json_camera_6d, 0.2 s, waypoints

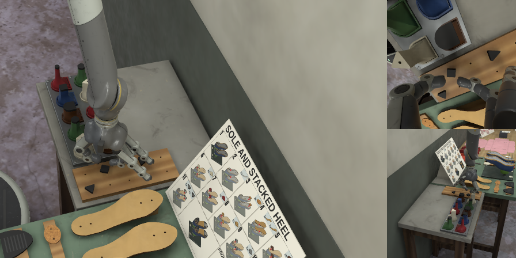R -246 94 1753, -12 66 74, 98 19 0, 23, tips 0 -25 158, 30 120 161, 0 22 160, -30 125 157. Base. Camera 1437, 12 -66 -74
{"arm": {"position": [-0.246, 0.094, 1.753], "rotation": [0.140, -0.728, 0.671, 0.983, 0.185, -0.004], "gripper": 0.023, "thumb": [0.000, -0.025, 0.158], "index": [0.030, 0.120, 0.161], "middle": [0.000, 0.022, 0.160], "ring": [-0.030, 0.125, 0.157]}, "base": [0.000, 0.000, 0.000]}

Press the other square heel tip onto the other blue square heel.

{"arm": {"position": [-0.246, 0.094, 1.753], "rotation": [0.140, -0.728, 0.671, 0.983, 0.184, -0.005], "gripper": 0.023, "thumb": [0.000, -0.024, 0.157], "index": [0.030, 0.124, 0.158], "middle": [0.000, 0.022, 0.159], "ring": [-0.030, 0.125, 0.157]}, "base": [0.000, 0.000, 0.000]}
